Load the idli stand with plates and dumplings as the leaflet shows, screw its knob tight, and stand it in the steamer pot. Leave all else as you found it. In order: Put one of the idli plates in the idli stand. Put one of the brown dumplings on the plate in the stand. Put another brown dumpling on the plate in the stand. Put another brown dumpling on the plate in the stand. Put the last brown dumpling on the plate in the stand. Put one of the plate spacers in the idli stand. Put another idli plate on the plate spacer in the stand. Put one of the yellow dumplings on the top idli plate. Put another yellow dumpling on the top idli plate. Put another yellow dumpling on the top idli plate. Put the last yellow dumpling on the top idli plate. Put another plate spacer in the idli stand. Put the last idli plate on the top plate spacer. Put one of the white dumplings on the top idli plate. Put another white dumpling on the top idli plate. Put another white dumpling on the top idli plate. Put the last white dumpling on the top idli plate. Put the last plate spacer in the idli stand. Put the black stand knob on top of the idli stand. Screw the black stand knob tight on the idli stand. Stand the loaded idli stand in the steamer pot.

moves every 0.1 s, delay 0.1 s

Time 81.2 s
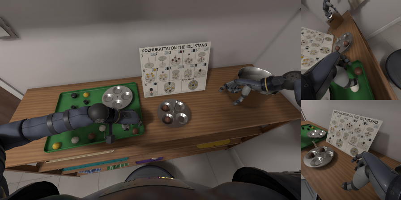C555 R598622340455587478456500590052t515501624i515592625m506544574r490540566l478539560e632578250 L478646307500600501406500466031t515485625i515421626m506457575r490460566l479461559e381588271 E497555

L500500500
hold
Lt500495500i500502500
L502505499t500492500i500505500
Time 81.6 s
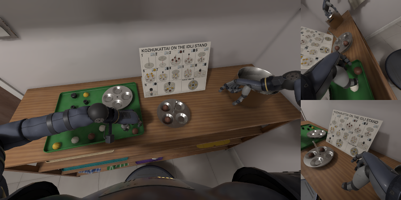C555 R598622340455587478456500590052t515501624i515592625m506544574r490540566l478539560e632578250 L478646307500600500406500466030t515484625i515422626m506457575r490460566l479461559e381587271 E497555

L506513499i500505500
L506518499t500494500i500506500e506507503
L504518499t500495500i500506500
L502514500t500495500i500506500
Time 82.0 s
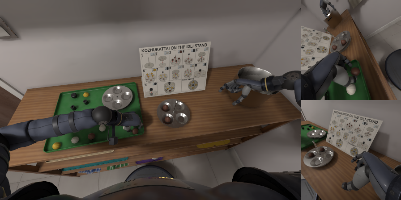C555 R598622340455587478456500590052t515501624i515592625m506544574r490540566l478539560e632578250 L479651307500600500406500465019t515476625i515428626m506457575r490460566l479461559e383590272 E497555

L501510499t500495500i500506500
L501505499t500496499i500504499m500500499r500500499
Lt500496499i500504499m500500497r500500497l500500498
Lt500494499i500506499
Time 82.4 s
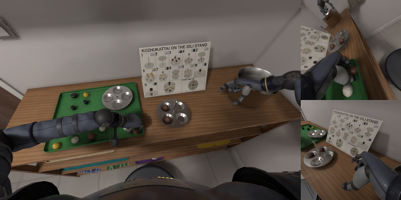C555 R598622340455587478456500590052t515501624i515592625m506544574r490540566l478539560e632578250 L480655307500600500406500466014t515473625i515432625m506456573r490460565l479461559e384592271 E497555

Lt501494499m500500497r500500497l500500497
Lm500500497r500500497l501499498
Li501505499m500500497r500499498
hold
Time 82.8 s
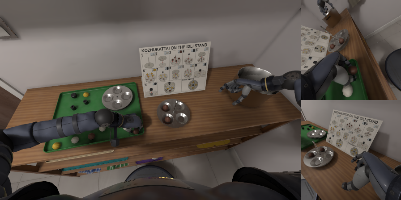C555 R598622340455587478456500590052t515501624i515592625m506544574r490540566l478539560e632578250 L480655307500600500406500466013t515473625i515433626m507456570r490460562l479460556e384592271 E497555

L501493501
L503484503
L511477510
L520474518
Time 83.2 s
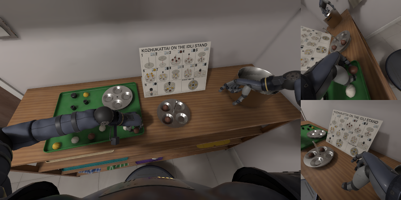C555 R598622340455587478456500590052t515501624i515592625m506544574r490540566l478539560e632578250 L481650308500600500406500465012t515472625i515433626m507456569r490459562l479460556e384591272 E497555

L527476526
L531479531
L534484533500502500500
L536487534500505500500
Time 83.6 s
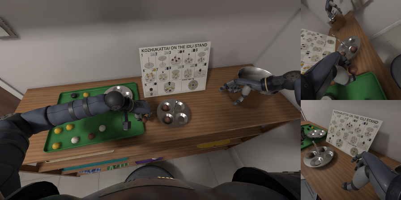C555 R598622340455587478456500590052t515501624i515592625m506544574r490540566l478539560e632578250 L495640322500600500406500467012t515472625i515433626m507456569r490459562l479460556e398590288 E497555

L537490534500509500500
L538493534500512500500
L539496532501514500500t500494499i501506499m500500499r500499498l500500499
L540499529501515499500t500493498i501507498
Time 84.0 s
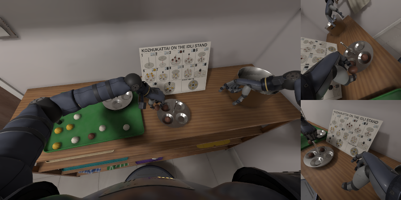C555 R598622340455587478456500590052t515501624i515592625m506544574r490540566l478539560e632578250 L513637337499600500401499484011t515472625i515434626m507456568r490459561l479460555e417587301 E497555

L540502524501515499500t500492498m500499498r500499498l500500498
L540505519501514500500i500508498m500499498r500500498l500499498
L540509513501513500500m500499498
L539513505500512500500t501492498m500500498r500499498e551491505
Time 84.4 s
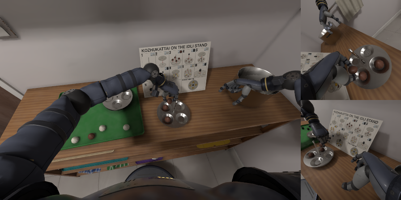C555 R598622340455587478456500590052t515501624i515592625m506544574r490540566l478539560e632578250 L528638345500600500400500503011t515471624i515434625m507455566r490458559l478459553e435586305 E497555

L532517498500510500500l500500499e540488503
L523518494501507500500e529494500
L514517494e518502497
L506515497501501499500t500494499i501506499e510505496
